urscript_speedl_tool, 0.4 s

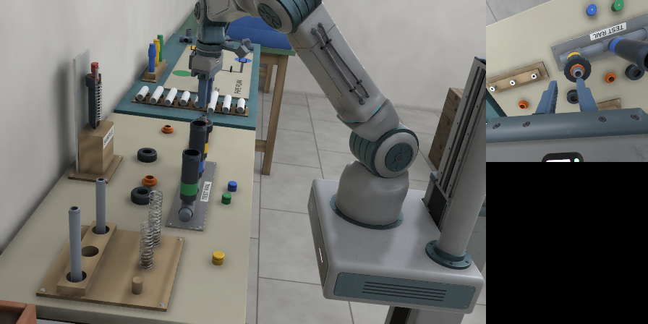R -47 451 1255, 0 100 0, -26 0 -97, 29. Camera 1469, 5 44 90, 99 -12 0

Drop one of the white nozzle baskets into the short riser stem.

speedl(in_tool([-0.037, -0.143, 0.029, 0.00, 0.00, -0.68]), a=5)
rq_move(187)
